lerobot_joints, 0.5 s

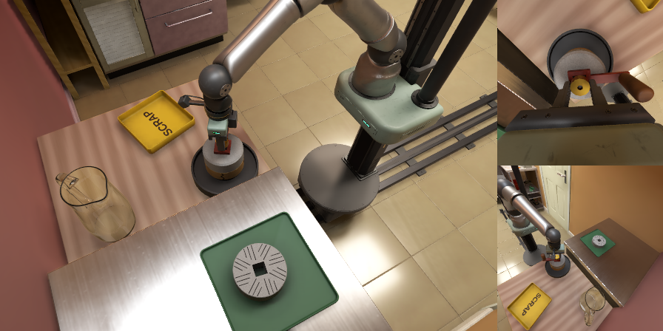R joints 8 40 21 75 -14 67 -134, 650 46 165, 0 0 -100, -54 -84 0, 36. Torso joints 525. Base. Camera 858 595 944, -25 -48 -84, -88 48 0
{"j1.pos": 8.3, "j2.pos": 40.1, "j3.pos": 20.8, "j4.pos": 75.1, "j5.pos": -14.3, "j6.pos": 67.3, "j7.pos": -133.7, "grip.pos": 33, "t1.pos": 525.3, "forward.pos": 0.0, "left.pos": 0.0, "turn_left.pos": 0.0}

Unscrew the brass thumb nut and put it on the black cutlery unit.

{"j1.pos": 11.5, "j2.pos": 40.8, "j3.pos": 26.2, "j4.pos": 74.8, "j5.pos": -18.0, "j6.pos": 68.5, "j7.pos": -155.7, "grip.pos": 0, "t1.pos": 525.5, "forward.pos": 0.0, "left.pos": 0.0, "turn_left.pos": 0.0}
